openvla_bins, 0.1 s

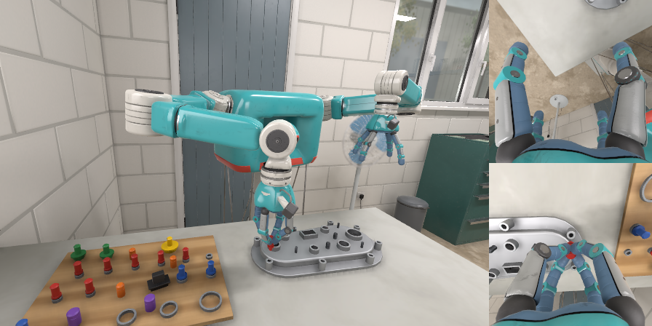R 58 159 500, -3 96 26, -82 -18 55, 5, tips 0 -8 122, 9 0 122, 0 11 123, -10 0 123. L 411 -23 727, -4 96 27, -86 11 -49, 126, tips 0 73 123, 73 0 123, 0 -73 123, -73 0 123. Base. Camera 1253, 4 -96 -27

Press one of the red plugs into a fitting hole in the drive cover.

128 132 129 130 128 129 0 128 128 128 128 128 128 128 128 128 128 128 128 128 128 128 128 128 128 255 128 128 128 128 128 128 128 128 128 128 128 128 128 128 128
